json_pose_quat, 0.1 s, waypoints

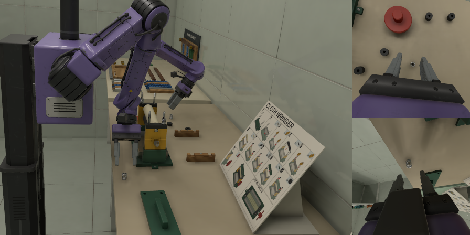R 238 -175 63, -2 -53 -85, 100 -4 0, 47. L 499 428 77, -53 -1 -85, -1 100 -1, 48. Base. Camera 146 -1285 605, 21 92 -32, 98 -19 8
{"right": {"position": [0.238, -0.175, 0.063], "rotation": [0.190, 0.693, 0.667, -0.198], "gripper": 0.047}, "left": {"position": [0.499, 0.428, 0.077], "rotation": [0.278, 0.001, -0.961, 0.007], "gripper": 0.048}, "base": [0.000, 0.000, 0.000]}

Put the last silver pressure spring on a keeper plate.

{"right": {"position": [0.237, -0.177, 0.060], "rotation": [0.190, 0.693, 0.667, -0.195]}, "left": {"position": [0.506, 0.439, 0.063], "rotation": [0.272, -0.002, -0.962, 0.000]}, "base": [0.000, 0.000, -0.001]}
